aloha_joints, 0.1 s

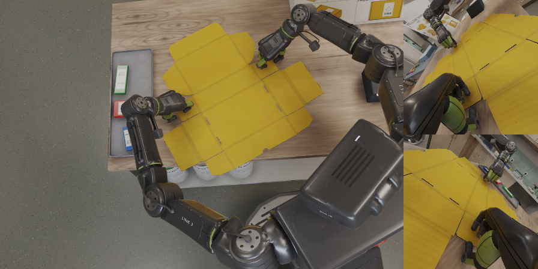R joints 69 29 -75 49 115 -71 -81, 577 -163 858, -1 8 -100, 2 100 8, 14, tips 17 27 106, 17 67 108, 6 43 75, -10 40 67, -22 39 59. L joints 57 29 -46 53 92 -82 -78, 569 195 858, 1 -7 -100, -4 100 -7, 14, tips 17 -26 106, 17 -68 108, 6 -43 75, -10 -40 66, -21 -39 59. Torso joints 436. Base. Camera 9 262 2179, 33 -7 -94, -47 -88 -10
[0.993, 0.506, -0.798, 0.929, 1.600, -1.424, -1.363, 0.15, 0.017, -0.026, 0.106, 0.017, -0.068, 0.108, 0.006, -0.043, 0.075, -0.010, -0.040, 0.066, -0.021, -0.039, 0.059, 1.201, 0.514, -1.308, 0.863, 2.003, -1.232, -1.408, 0.14, 0.017, 0.027, 0.106, 0.017, 0.067, 0.108, 0.006, 0.043, 0.075, -0.010, 0.040, 0.067, -0.022, 0.039, 0.059, 0.436, 0.000, 0.000, 0.000]

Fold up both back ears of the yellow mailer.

[0.989, 0.501, -0.800, 0.941, 1.596, -1.418, -1.349, 0.15, 0.017, -0.027, 0.107, 0.016, -0.068, 0.108, 0.006, -0.043, 0.075, -0.010, -0.041, 0.066, -0.021, -0.039, 0.059, 1.199, 0.510, -1.309, 0.875, 1.997, -1.224, -1.394, 0.15, 0.017, 0.027, 0.106, 0.017, 0.067, 0.108, 0.006, 0.043, 0.075, -0.010, 0.040, 0.067, -0.021, 0.039, 0.060, 0.436, 0.000, 0.000, 0.000]
